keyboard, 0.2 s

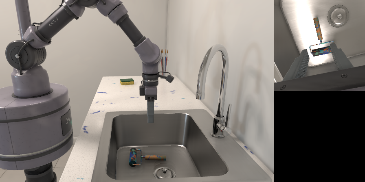R 55 377 837, 1 100 0, -1 0 -100, 50. Camera 1331, 0 30 95, 100 1 0

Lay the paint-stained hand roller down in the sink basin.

> r5
